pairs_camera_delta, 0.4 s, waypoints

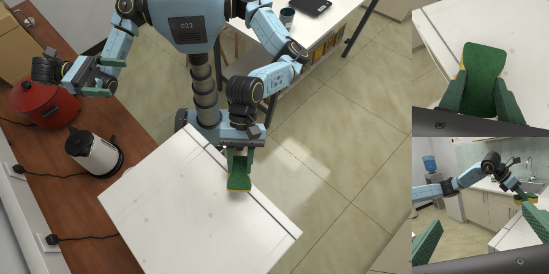R -257 -168 633, 99 10 -9, -14 82 -55, 110. L 91 83 611, -1 93 37, -100 -4 8, 38. Camera 969, -11 -45 -89

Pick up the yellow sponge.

R: position x=+0 y=+0 z=+0 | L: position x=+14 y=+0 z=-2 rotation rx=-0.7 ry=-3.3 rz=-5.6 grip=-2
